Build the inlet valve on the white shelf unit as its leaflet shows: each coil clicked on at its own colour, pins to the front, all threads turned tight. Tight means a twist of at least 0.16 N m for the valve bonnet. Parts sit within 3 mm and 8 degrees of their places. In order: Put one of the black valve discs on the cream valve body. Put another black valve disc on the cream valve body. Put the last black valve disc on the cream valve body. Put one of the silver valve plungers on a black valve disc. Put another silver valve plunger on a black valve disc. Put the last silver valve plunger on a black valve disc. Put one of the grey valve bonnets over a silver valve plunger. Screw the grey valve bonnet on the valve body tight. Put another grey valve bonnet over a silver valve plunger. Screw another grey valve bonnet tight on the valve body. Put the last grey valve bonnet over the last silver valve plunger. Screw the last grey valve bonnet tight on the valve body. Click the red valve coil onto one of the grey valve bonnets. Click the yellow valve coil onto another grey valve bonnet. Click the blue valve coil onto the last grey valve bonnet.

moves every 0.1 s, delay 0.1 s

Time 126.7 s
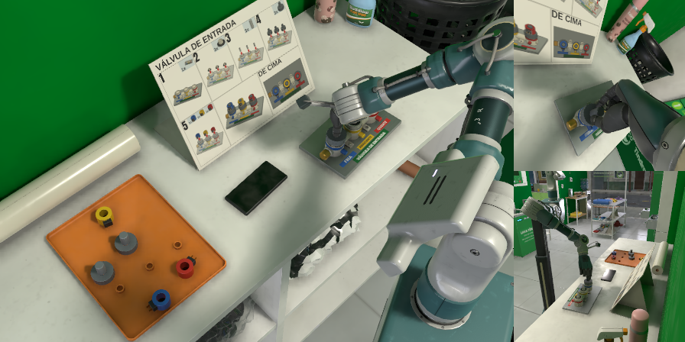C555 R552784487501600499512501599008t516531625i516563625m507544572r490542564l478541557e612684445

Rt499496500i500504500
Rt493498500i506502500
Rt487503500i511498500
Rt487507500i513494500
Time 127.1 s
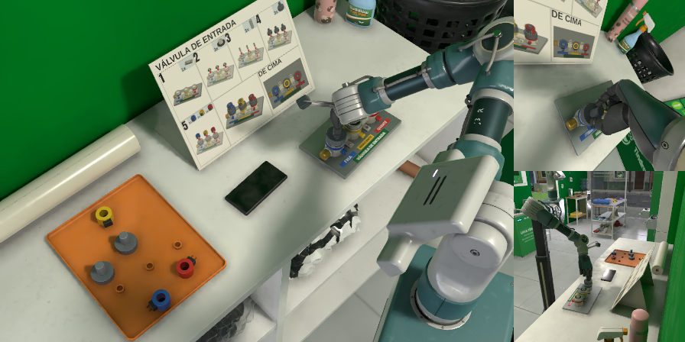C555 R552784487501600499512501599012t509528625i522565625m507544572r490542564l478541557e612684445

Rt492508500i508493500
Rt500509499i501491499
Rt507511498i495489497
Rt510512498i493488496
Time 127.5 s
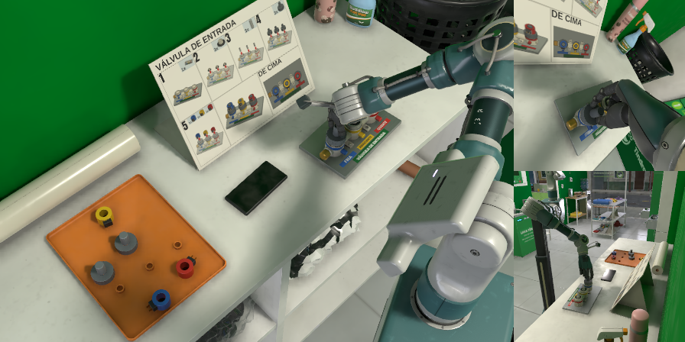C555 R552784487501600499512501599000t503536624i527555624m507544572r490542564l478541557e612684445

Rt511508499i496493498
Ri496493498
Rt511508498i496493497
Rt511509497i495493496
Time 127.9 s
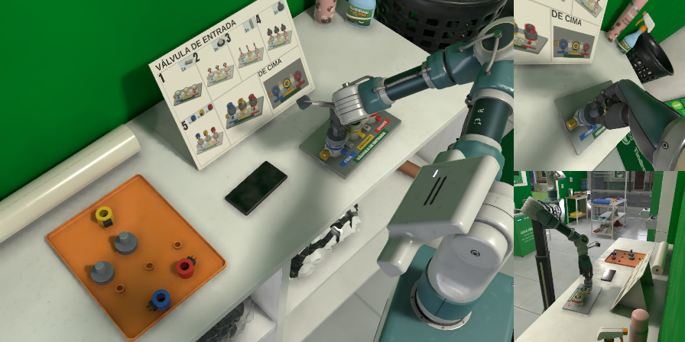C555 R552784487501600499512501599000t505535625i525556625m507544572r490542564l478541557e612684445

Rt512510497i495493496
Rt512511496i495492496
Rt512512496
Rt511513496i498490497
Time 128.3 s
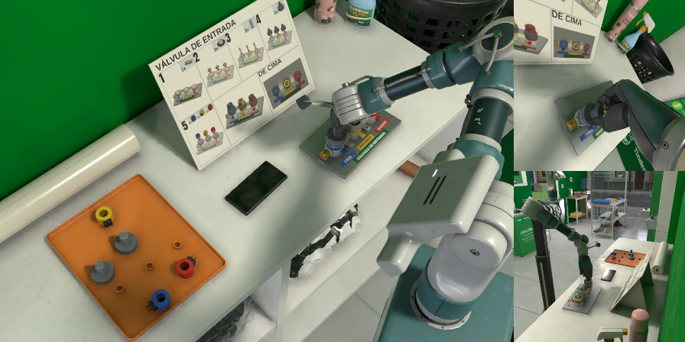C555 R552784487501600499512501599005t511532624i518560625m507544572r490542564l478541557e612684445

hold
Rt504499500i498502500
Rt502496500i498505500
Rt501495500
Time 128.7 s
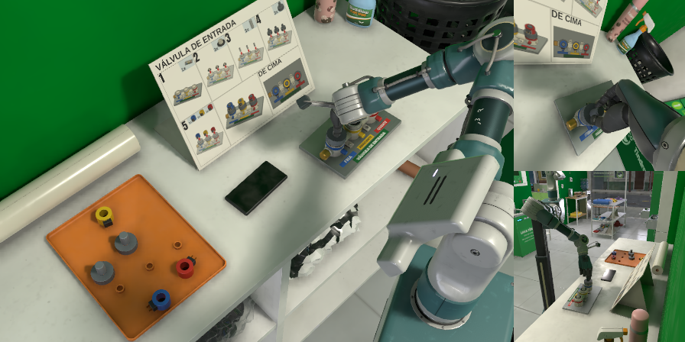C555 R552784487501600499512501599008t516530625i516563625m507544572r490542564l478541557e612684445

Rt496497500i503503500
Rt490501500i509500500
Rt486505500i513496500
Rt488507500i511494500
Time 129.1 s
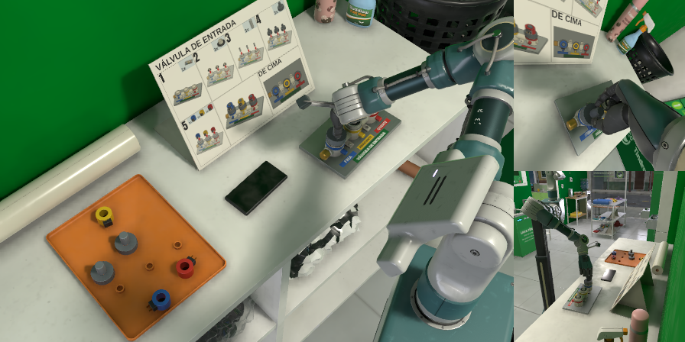C555 R552784487501600499512501599010t506529625i524564625m507544572r490542564l478541557e612684445

Rt497508499i504492499
Rt505511499i497490498
Rt510512498i493487496
Rt512508499i495492497
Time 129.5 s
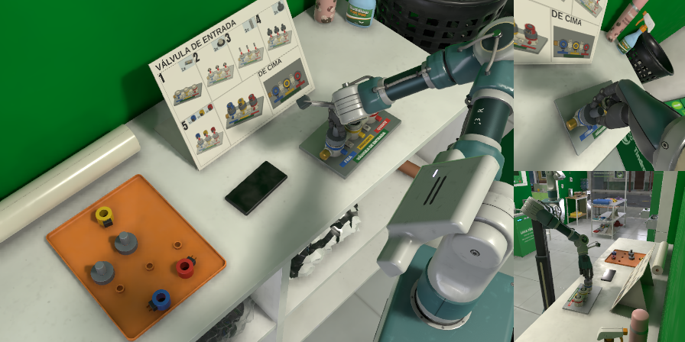C555 R552784487501600499512501599000t503537625i526555624m507544572r490542564l478541557e612684445

hold
Ri496493497
Rt511509498
Rt512509497i495493497
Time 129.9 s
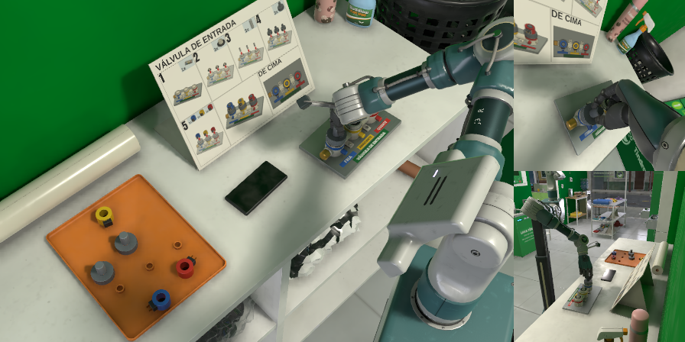C555 R552784487501600499512501599000t505535625i524556625m507544572r490542564l478541557e612684445

Rt512510496i495492496
Rt512511496i495492496
Rt511512496i496490496
Rt510513496
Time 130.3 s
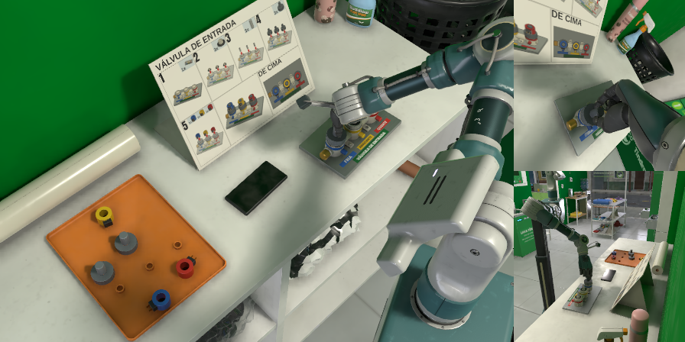C555 R552784488501600499512501599005t511532624i517560625m507544572r490542564l478541557e612684445

Rt505500500i498502500
Rt504497500i499504500
Rt503496500i500505500
Rt499497500i502503500
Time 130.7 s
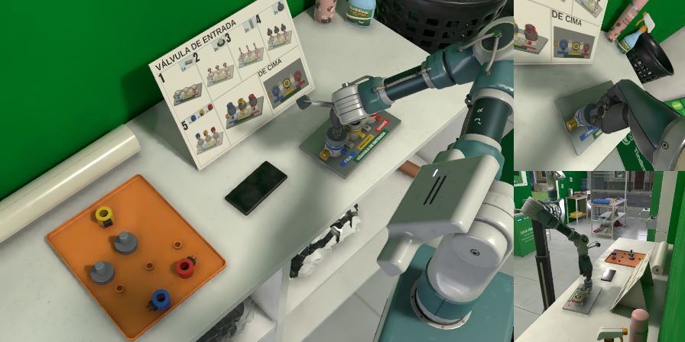C555 R552784487501600499512501599010t517529625i515564625m507544572r490542564l478541557e612684445

Rt492499500i507501500
Rt487503500i512497500
Rt486506500i512494500
Rt493508500i507493500
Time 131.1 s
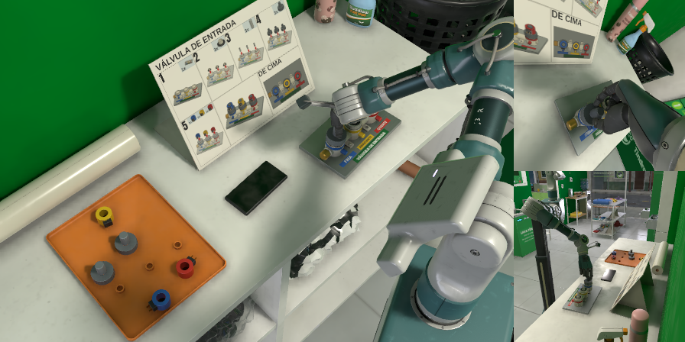C555 R552784487501600499512501599008t504530625i527563625m507544572r490542564l478541557e612684445

Rt501510499i499491498
Rt508512498i494488497
Rt510512498i493488496
Rt511507499i496493498
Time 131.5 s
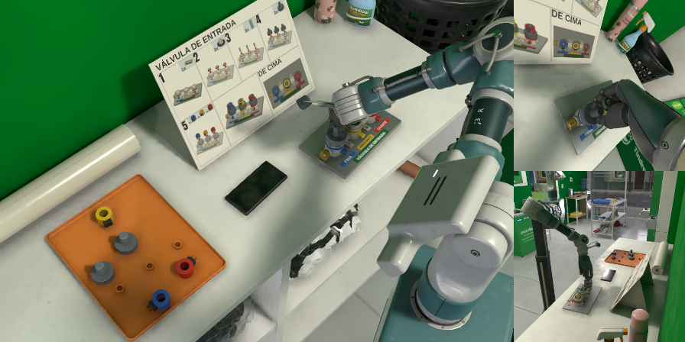C555 R552784487501600499512501599000t503537624i526555624m507544572r490542564l478541557e612684445

Rt511507499
Rt512508498i496494497
Rt511509497i495494496
R500500499t512510497i495493496
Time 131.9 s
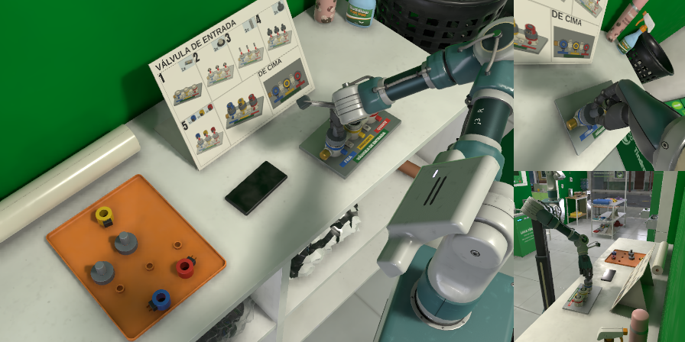C555 R552784487501600499512501599001t506534625i523557625m507544572r490542564l478541557e612684445

Rt512511496i495492496
Rt512512496i496491497
Rt511513496
hold
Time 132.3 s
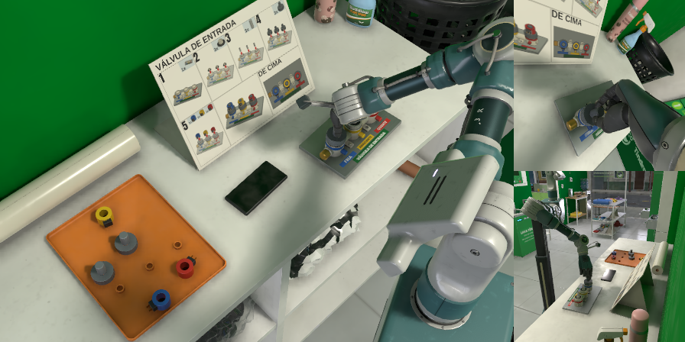C555 R552784487501600499512501599005t513532625i517560625m507544572r490542564l478541557e612684445

Rt504498500i499503500
Rt503495500i499505500
Rt500496500i499505500
Rt494498500i504503500
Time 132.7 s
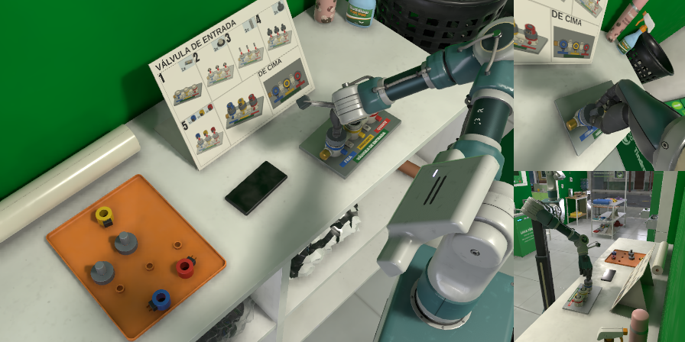C555 R552784487501600499512501599011t517528625i516565625m507544572r490542564l478541557e612684445

Rt488502500i510499500
Rt486506500i513495500
Rt490507500i509493500
Rt498509499i502492499
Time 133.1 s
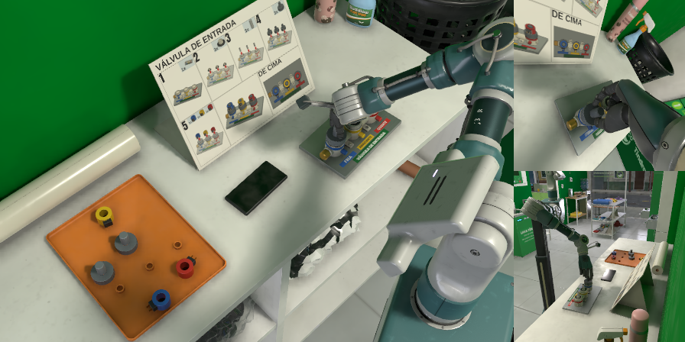C555 R552784487501600499512501599005t502532625i529561625m507544572r490542564l478541557e612684445

Rt507511499i496489498
Rt511512498i494488496
Rt512508499i496492497
hold
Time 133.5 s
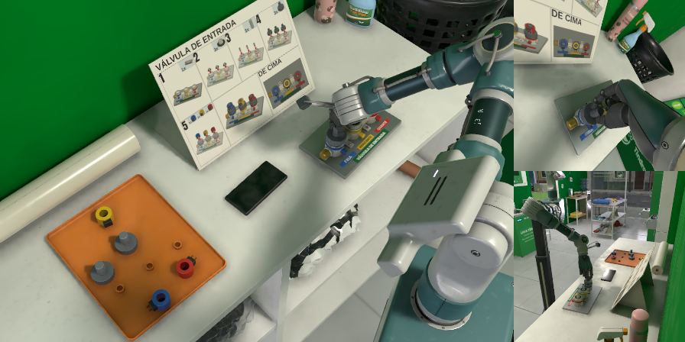C555 R552784487501600499512501599000t504536625i526555624m507544572r490542564l478541557e612684445

Rt511508498i496494497
Ri495494497
Rt511509497i494493497
Rt512510496i495492496
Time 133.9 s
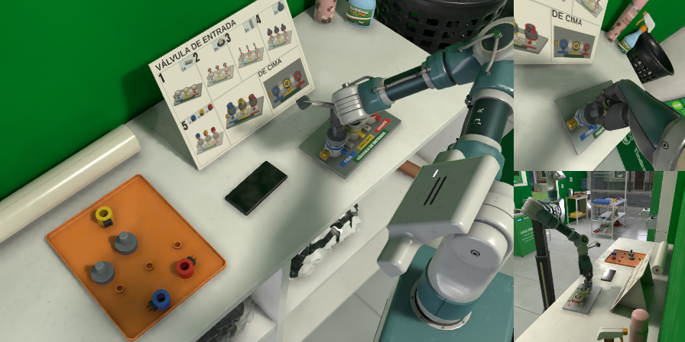C555 R552784487501600499512501599002t506534625i522557625m507544572r490542564l478541557e612684445

Rt512512496i496492496
Rt511513496i497491496
hold
Rt504499500i498502501
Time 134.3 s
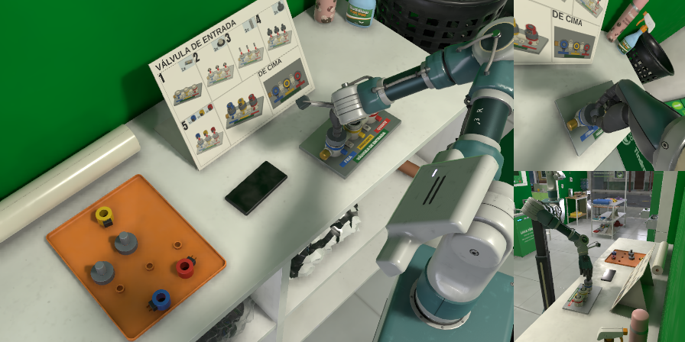C555 R552784487501600499512501599005t515532625i517560625m507544572r490542564l478541557e612684445

Rt502496500i498505501
Rt501495500i499506500
Rt497497499i502504499
Rt491500500i508500500
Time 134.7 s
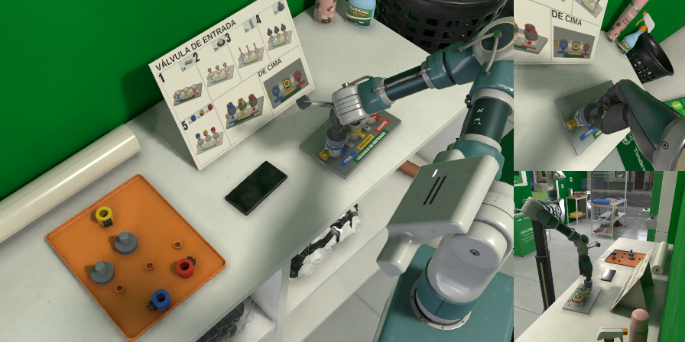C555 R552784487501600499512501599012t516528625i516565625m507544572r490542564l478541557e612684445

Rt486504500i512496500
Rt487507500i511493500
Rt494508499i505493499
Rt503510499i498491498
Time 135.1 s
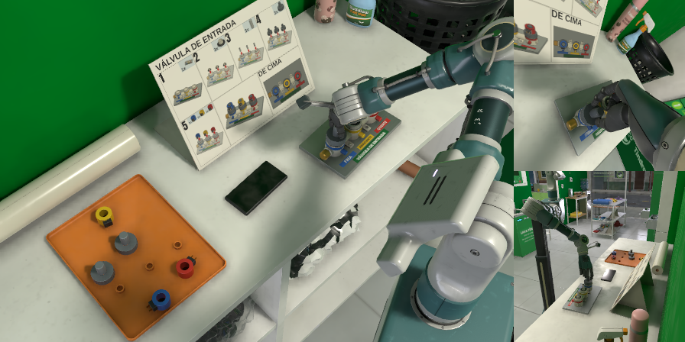C555 R552784487501600499512501599003t501534624i529559625m507544572r490542564l478541557e612684445

Rt509512499i494488497
Rt512508500i495491498
hold
Rt511507498i496494497
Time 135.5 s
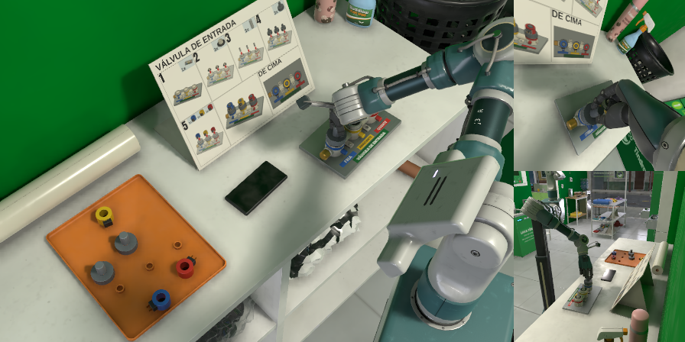C555 R552784487501600499512501599000t505536625i526555625m507544572r490542564l478541557e612684445

Rt511508498
Rt511509497i495493496
Rt511510496i495492496
Rt511511496i495492496
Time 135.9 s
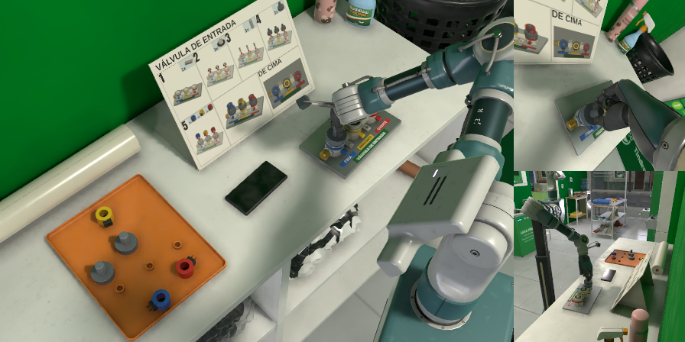C555 R552784487501600499512501599003t508533625i521558625m507544572r490542564l478541557e612684445

Rt511512496
Ri498490497
Rt505500500i498502501
Rt503498500i498504500
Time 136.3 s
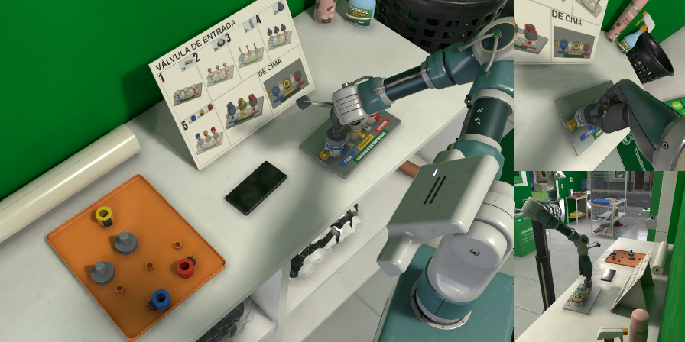C555 R552784487501600499512501599006t515532625i516561625m507544572r490542564l478541557e612684445

Rt502495500i499505500
Rt499496500i501504500
Rt493498500i506502500
Rt487503500i511497500
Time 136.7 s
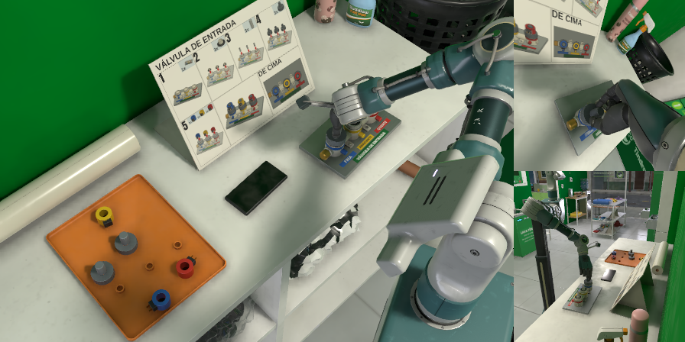C555 R552784487501600499512501599013t514527625i517566625m507544572r490542564l478541557e612684445

Rt486506500i512494500
Rt491508500i508493500
Rt500509499i501492498
Rt507512499i495489497
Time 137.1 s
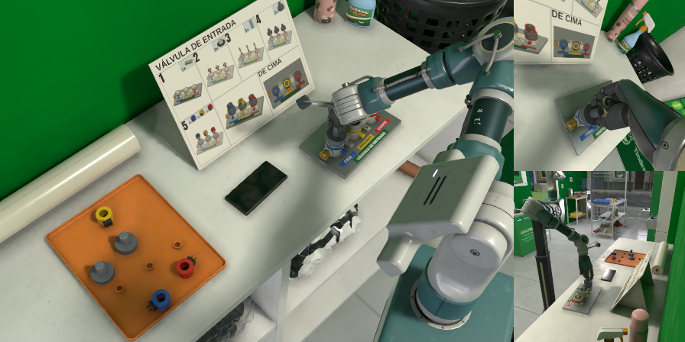C555 R552784487501600499512501599001t501535625i529558625m507544572r490542564l478541557e612684445

Rt511512498i494488496
Rt511508499i496493498
Rt511507499i496494498
Rt511507498
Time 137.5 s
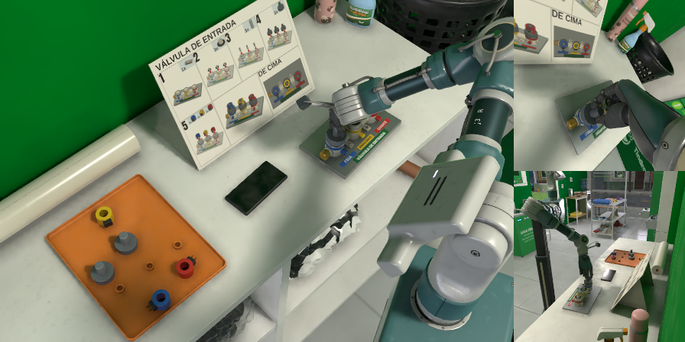C555 R552784487501600499512501599000t505536625i525555625m507544572r490542564l478541557e612684445

R500500499t511509497i495493496
Rt512510496i495493496
Rt512511496i495492496
Rt511512496i496491496
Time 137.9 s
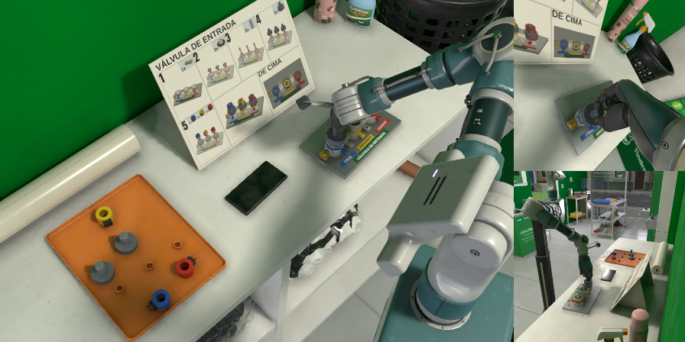C555 R552785487501600499512501599004t510533624i520559625m507544572r490542564l478541557e612684445

Ri497490497
Rt508514496
Rt503499500i498503501
Rt502496500i499505500
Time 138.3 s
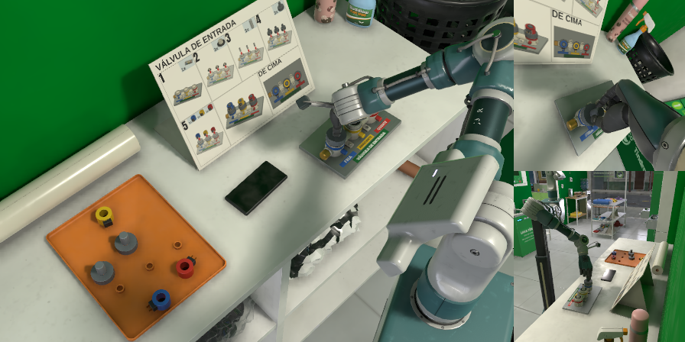C555 R552784487501600499512501599006t515532625i515561625m507544572r490542564l478541557e612684445

Rt501495500
Rt496497500i504503500
Rt490501500i510500500
Rt486505500i513496500
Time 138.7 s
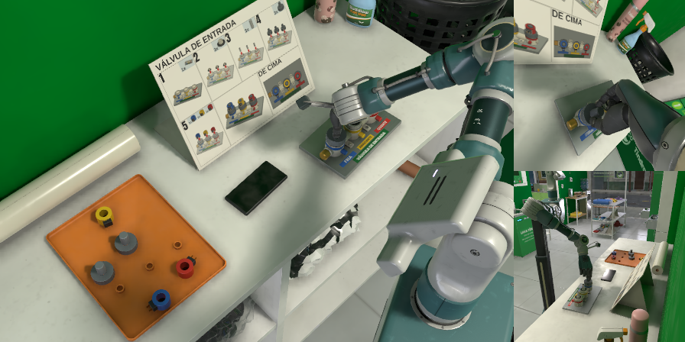C555 R552785487501600499512501599012t512528625i520565625m507544572r490542564l478541557e612684445

Rt488507500i510494500
Rt496508499i503492499
Rt505511499i497490498
Rt510512498i494487496
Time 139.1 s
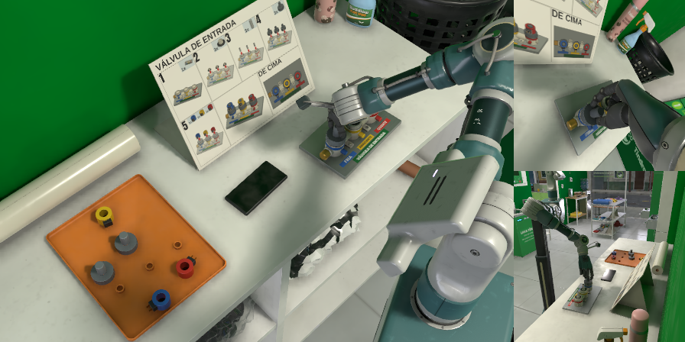C555 R552785487501600499512501599000t502536624i528556625m507544572r490542564l478541557e612684445

Rt511508499i495492497
Rt511507499
Ri496494497
Rt511508498i496493497
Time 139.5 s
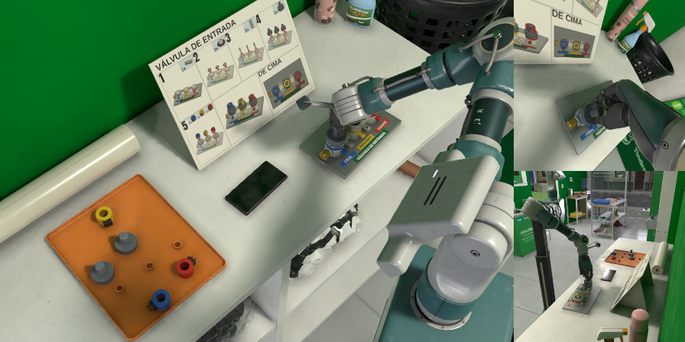C555 R552785487501600499512501599000t505535625i525556625m507544572r490542564l478541557e612684445

Rt511509497i495493497
Rt512510496i495492496
Ri495492496
Rt511513496
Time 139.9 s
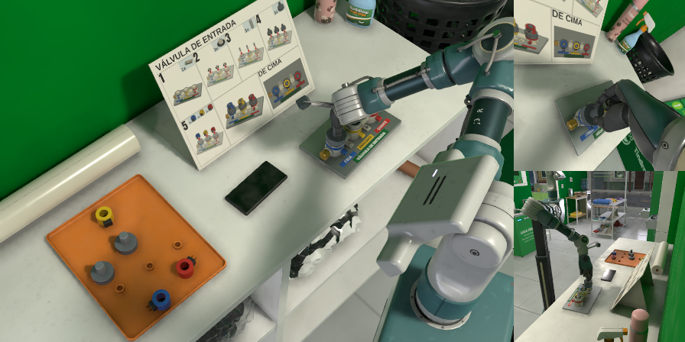C555 R552785487501600499512501599004t511532625i519559625m507544572r490542564l478541557e612684445

hold
Rt504500500i498502501
Rt502497499i498504500
Rt502495500i499505500
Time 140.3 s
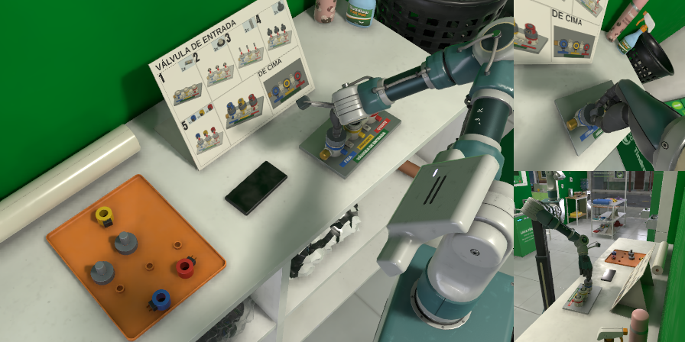C555 R552785487501600499512501599007t516531625i516563625m507544572r490542564l478541557e612684445

Rt498496500i501504500
R501500499t492499500i507501500
Rt487503500i512497500
Rt486507500i512494500
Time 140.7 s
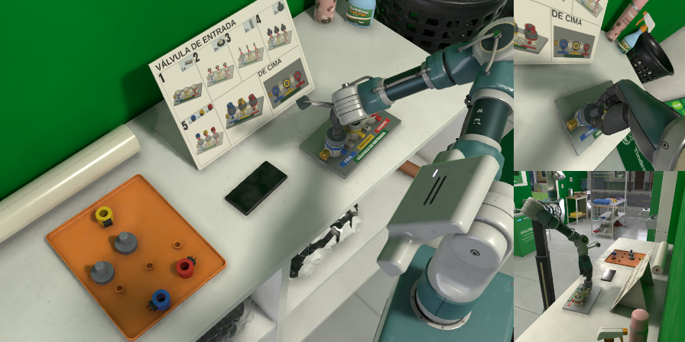C555 R552785487501600499512501599011t509528625i523565625m507544572r490542564l478541557e612684445

Rt493508500i507493500
Rt502510499i500491498
Rt509512499i495488497
Rt510512498i493488496
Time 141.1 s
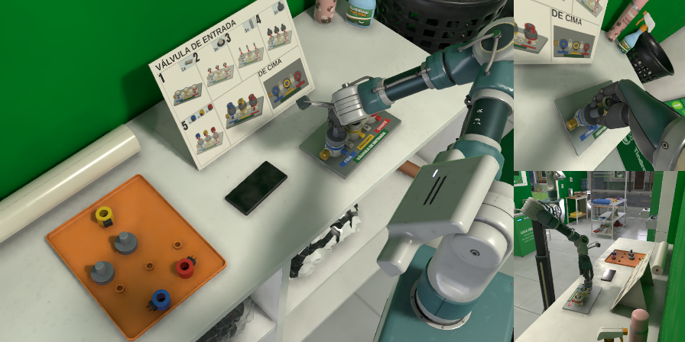C555 R552785487501600499512501599000t503537625i527555624m507544572r490542564l478541557e612684445

Rt510507499i495493498
Rt511507498
Rt512508498i496493497
Rt512509497i496493496
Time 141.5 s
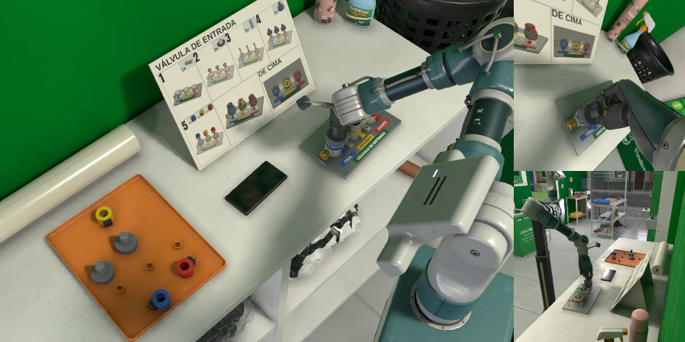C555 R552785487501600499512501599000t505535625i524556625m507544572r490542564l478541557e612684445

Rt512510497i495493496
Rt512511496i495492496
Rt511512496i496491496
hold
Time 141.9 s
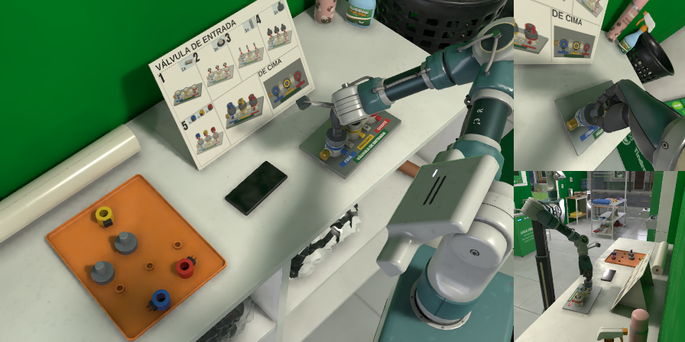C555 R552785487501600499512501599005t512532625i518560625m507544572r490542564l478541557e612684445

Ri499489497
Rt503498500i498503501
Rt502495500i498506500
Ri500505500
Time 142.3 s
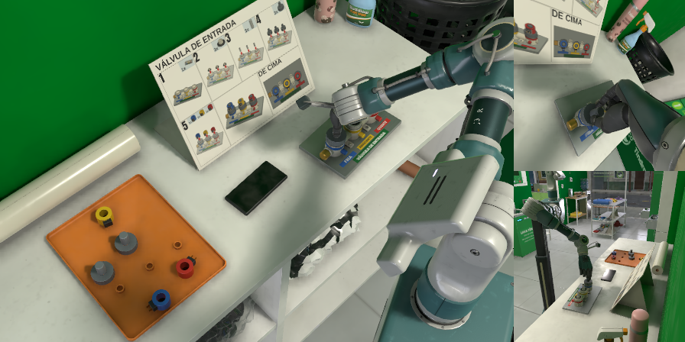C555 R552785487501600499512501599009t516530625i515563625m507544572r490542564l478541557e612684445

Rt495498500i505503500
Rt488502500i510499500
Rt486506500i513495500
Rt490507500i509493500
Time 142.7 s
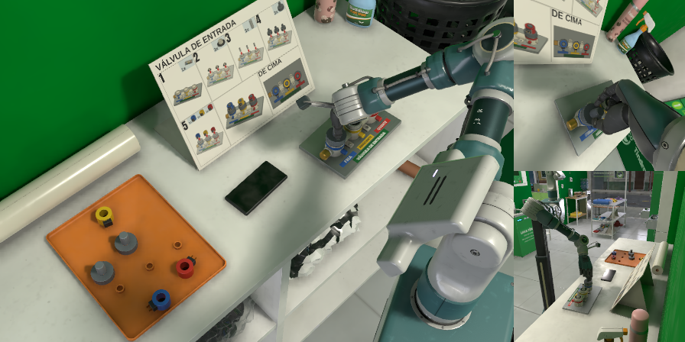C555 R552785487501600499512501599009t505530625i525564625m507544572r490542564l478541557e612684445

Rt498509500i502492499
Rt506511499i496489497
Rt510512498i494488496
Rt511508499i495493498
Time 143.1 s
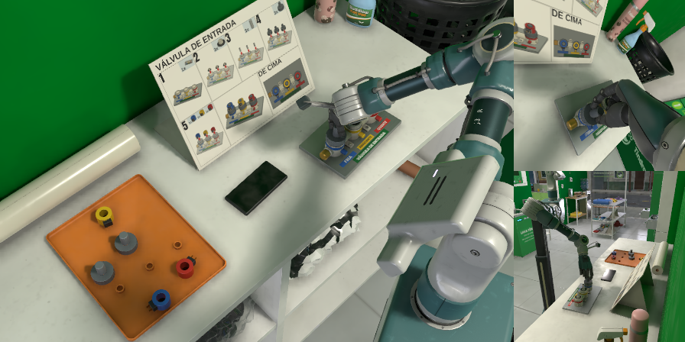C555 R552785487501600499512501599000t503537625i527554624m507544572r490542564l478541557e612684445

Rt511507499
Rt511508498i496493497
Rt511509497i496493496
Rt511510497i495493496
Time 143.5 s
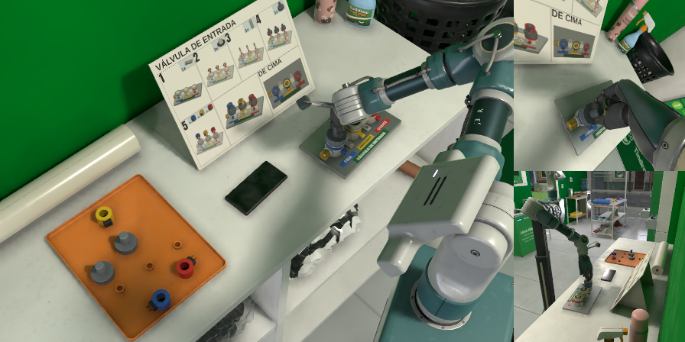C555 R552785487501600499512501599001t506534625i524557625m507544572r490542564l478541557e612684445

Rt512511496i495492496
Rt512512496i496491496
Ri497490497
hold
